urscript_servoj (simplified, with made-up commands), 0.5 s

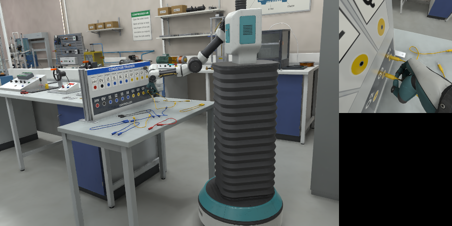R joints 38 13 46 -16 -74 142, 584 -451 862, 61 -4 -79, -60 -68 -42, 0, tips 17 39 104, 19 53 107, 7 45 63, -10 41 57, -21 41 52. Torso joints 432. Base. Camera 568 1719 1256, -7 -97 -25, -99 8 -6
servoj([0.6581, 0.2189, 0.8076, -0.2792, -1.2914, 2.4866])
rq_move(255)
set_thumb([0.017, 0.039, 0.104])
set_index([0.019, 0.053, 0.107])
set_middle([0.007, 0.045, 0.063])
set_ring([-0.010, 0.041, 0.057])
set_little([-0.021, 0.041, 0.052])
set_torso([0.432])
set_base([0.000, 0.000, 0.0000])

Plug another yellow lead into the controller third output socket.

servoj([0.7276, 0.2257, 0.6927, -0.2870, -1.2341, 2.4839])
set_thumb([0.019, 0.053, 0.096])
set_index([0.022, 0.038, 0.098])
set_ring([-0.011, 0.043, 0.056])
